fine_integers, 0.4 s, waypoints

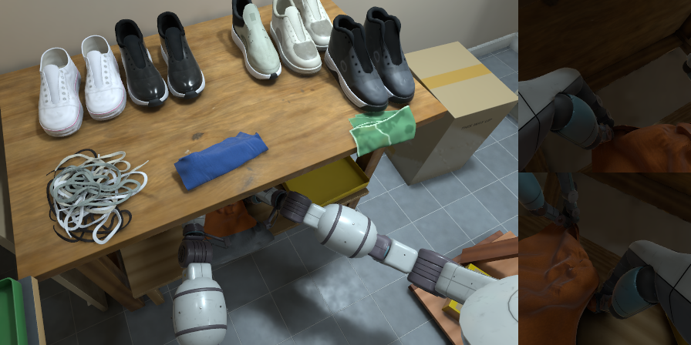R 939 97 383, 38 24 -89, 89 16 42, 0, tips 20 53 152, 30 63 155, 6 60 154. L 993 245 473, 81 -24 -54, -51 15 -84, 0, tips 22 -46 154, 30 -64 155, 6 -61 153. Base. Camera 342 345 1495, 50 -25 -83, -43 -90 1
93863,9655,38306,18361,22782,6572,0,1966,5258,15250,2968,6260,15483,562,6033,15394,99324,24549,47317,-13998,18769,-10311,0,2159,-4649,15357,3049,-6373,15530,647,-6056,15308,0,0,0

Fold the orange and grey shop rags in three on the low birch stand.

93881,9526,37944,18385,22789,6527,0,2274,6805,14674,2879,4956,15021,638,5681,15227,101575,24266,46039,-14296,18991,-9951,0,2458,-7485,14207,2850,-4319,14643,683,-5423,14976,5,2,-1
